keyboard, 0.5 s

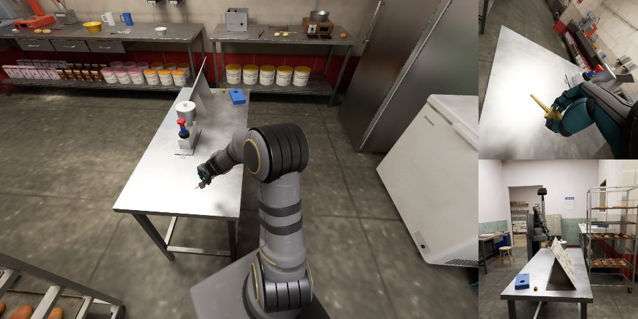R -134 638 490, -1 100 0, -64 0 76, 16, tips 13 24 104, 20 53 105, 6 53 105. Base. Head -28 46. Camera 1551, 0 72 69, 100 0 0

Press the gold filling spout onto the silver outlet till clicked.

> a1 x15 B 78 132 -11.3
